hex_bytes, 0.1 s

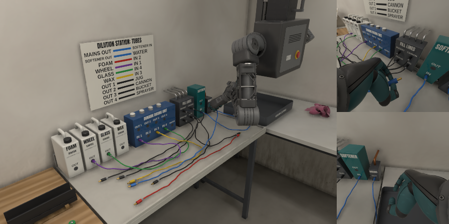R 516 563 1757, -28 90 -34, -46 19 87, 10, tips 17 29 106, 18 65 108, 6 44 74, -10 40 66. L 291 634 1523, 7 82 57, 98 -17 13, 2, tips 19 -34 106, 18 -57 107, 6 -45 62, -10 -44 55. Base. Camera 789, -1 39 92, 100 3 0

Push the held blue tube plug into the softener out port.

7747C977B8767D2734E438008008008008008008008008008008008008A481987183B7DF709FFF800800800800800800800800800800800800800800800
